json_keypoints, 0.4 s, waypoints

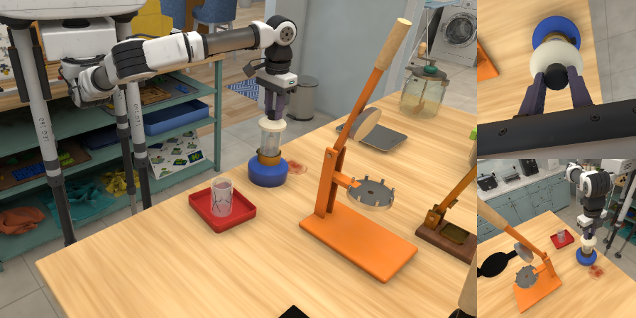R 620 429 1116, 0 1 -100, -98 -19 0, 30. Camera 1431 -127 1565, -74 41 -53, 46 89 4
{"arm": {"points": [619.7, 426.8, 1236.1, 644.2, 433.2, 1116.1, 595.0, 423.9, 1116.0]}}

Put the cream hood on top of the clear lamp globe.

{"arm": {"points": [620.6, 426.6, 1236.1, 650.0, 434.3, 1115.9, 589.0, 422.7, 1116.3]}}
